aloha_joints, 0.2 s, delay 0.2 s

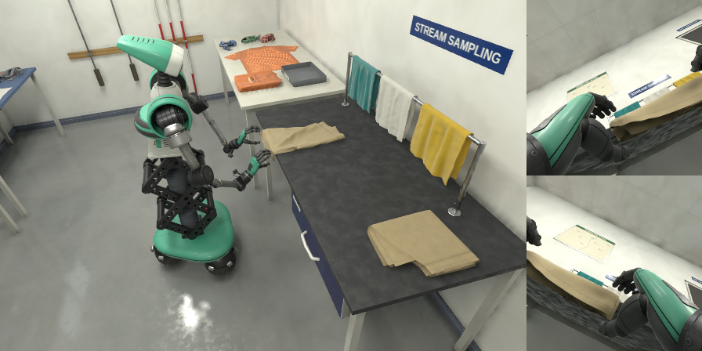R joints 19 24 -62 63 -128 -76 158, 493 -95 771, 96 27 -6, 5 2 100, 70, tips 15 4 124, 21 89 125, 4 89 125, -12 90 121, -27 89 109. L joints 39 33 -97 65 -100 -91 156, 495 137 776, 96 -28 -6, -6 3 -100, 70, tips 15 -4 124, 21 -89 125, 4 -90 125, -12 -89 121, -28 -91 108. Torso joints 252. Base. Camera 176 -1558 1830, 15 77 -62, 97 -24 -7
[0.685, 0.581, -1.698, 1.143, -1.742, -1.585, 2.718, 0.73, 0.015, -0.004, 0.124, 0.021, -0.089, 0.125, 0.004, -0.090, 0.125, -0.012, -0.089, 0.121, -0.028, -0.091, 0.108, 0.339, 0.419, -1.077, 1.097, -2.235, -1.335, 2.762, 0.73, 0.015, 0.004, 0.124, 0.021, 0.089, 0.125, 0.004, 0.089, 0.125, -0.012, 0.090, 0.121, -0.027, 0.089, 0.109, 0.252, 0.000, 0.000, 0.000]

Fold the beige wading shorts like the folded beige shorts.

[0.709, 0.491, -1.675, 0.996, -1.734, -1.574, 2.783, 0.73, 0.015, -0.004, 0.124, 0.021, -0.089, 0.125, 0.004, -0.090, 0.125, -0.012, -0.090, 0.121, -0.028, -0.092, 0.108, 0.418, 0.327, -1.082, 0.934, -2.242, -1.370, 2.819, 0.73, 0.015, 0.004, 0.124, 0.021, 0.089, 0.125, 0.004, 0.090, 0.126, -0.012, 0.090, 0.121, -0.028, 0.091, 0.108, 0.252, 0.000, 0.000, 0.000]
